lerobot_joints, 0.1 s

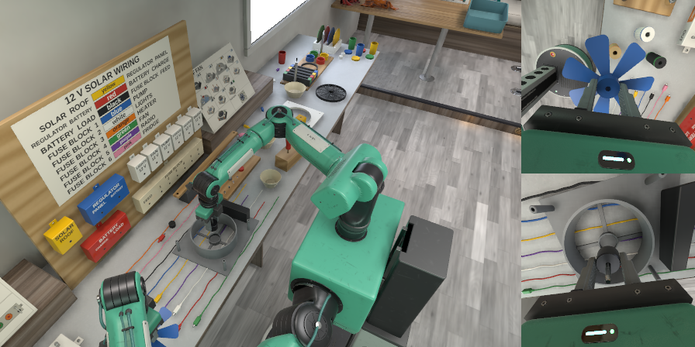R joints 98 24 -102 103 95 -80 77, 539 -43 111, 0 0 -100, 1 -100 0, 39. L joints 119 81 -97 123 106 -106 -46, 415 411 272, -1 0 -100, 100 0 -1, 36. Torso joints 600. Base. Camera 14 583 1160, 33 -63 -70, -88 -47 1
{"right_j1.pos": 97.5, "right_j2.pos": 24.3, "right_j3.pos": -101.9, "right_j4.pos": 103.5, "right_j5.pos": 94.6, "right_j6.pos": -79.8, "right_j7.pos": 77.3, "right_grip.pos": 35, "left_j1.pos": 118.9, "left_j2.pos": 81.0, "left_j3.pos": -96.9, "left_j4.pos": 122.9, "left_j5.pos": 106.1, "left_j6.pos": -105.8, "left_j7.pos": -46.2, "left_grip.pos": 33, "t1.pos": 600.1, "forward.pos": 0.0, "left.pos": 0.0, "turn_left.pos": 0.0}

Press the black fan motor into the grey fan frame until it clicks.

{"right_j1.pos": 97.0, "right_j2.pos": 24.3, "right_j3.pos": -102.2, "right_j4.pos": 103.6, "right_j5.pos": 93.9, "right_j6.pos": -79.3, "right_j7.pos": 77.5, "right_grip.pos": 26, "left_j1.pos": 118.9, "left_j2.pos": 81.0, "left_j3.pos": -96.8, "left_j4.pos": 123.0, "left_j5.pos": 106.1, "left_j6.pos": -105.9, "left_j7.pos": -46.1, "left_grip.pos": 24, "t1.pos": 600.3, "forward.pos": 0.1, "left.pos": 0.0, "turn_left.pos": 0.0}
